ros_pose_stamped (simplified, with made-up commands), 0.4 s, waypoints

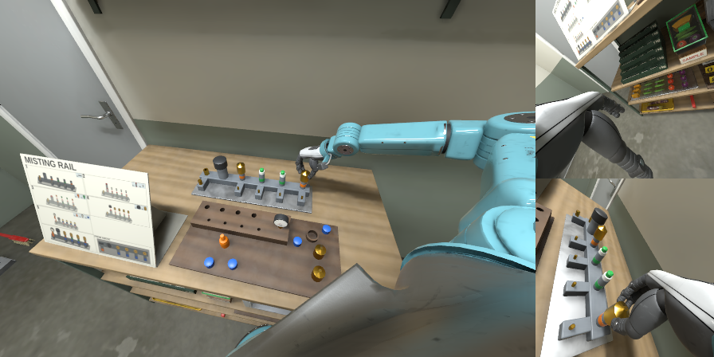R 466 -406 971, -1 0 -100, 100 10 -1, 25, tips 15 27 124, 24 67 125, 6 67 125. L 150 400 754, 0 0 -100, -100 0 0, 96, tips 15 12 123, 21 -106 124, 4 -106 125. Base. Head -30 46. Camera 116 -40 1436, 61 -35 -71, -50 -87 0
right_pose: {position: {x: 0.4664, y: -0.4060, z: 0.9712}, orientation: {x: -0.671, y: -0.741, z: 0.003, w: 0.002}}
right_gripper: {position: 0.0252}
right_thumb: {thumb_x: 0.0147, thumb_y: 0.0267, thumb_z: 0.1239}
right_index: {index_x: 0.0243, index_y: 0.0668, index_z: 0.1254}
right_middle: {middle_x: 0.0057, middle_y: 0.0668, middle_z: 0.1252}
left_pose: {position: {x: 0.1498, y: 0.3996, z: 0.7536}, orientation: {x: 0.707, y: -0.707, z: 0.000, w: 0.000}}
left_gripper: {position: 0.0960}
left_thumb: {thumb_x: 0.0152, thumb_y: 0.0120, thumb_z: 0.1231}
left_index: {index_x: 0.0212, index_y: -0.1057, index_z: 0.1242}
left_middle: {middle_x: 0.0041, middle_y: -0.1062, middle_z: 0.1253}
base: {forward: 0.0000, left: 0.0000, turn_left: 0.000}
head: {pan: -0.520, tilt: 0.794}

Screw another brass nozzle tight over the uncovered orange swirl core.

right_pose: {position: {x: 0.4667, y: -0.4059, z: 0.9713}, orientation: {x: -0.896, y: -0.445, z: 0.000, w: 0.002}}
right_gripper: {position: 0.0102}
right_thumb: {thumb_x: 0.0174, thumb_y: 0.0473, thumb_z: 0.1177}
right_index: {index_x: 0.0224, index_y: 0.0556, index_z: 0.1221}
right_middle: {middle_x: 0.0055, middle_y: 0.0568, middle_z: 0.1215}
left_pose: {position: {x: 0.1497, y: 0.3996, z: 0.7536}, orientation: {x: 0.707, y: -0.707, z: 0.000, w: 0.000}}
base: {forward: 0.0000, left: 0.0001, turn_left: 0.000}
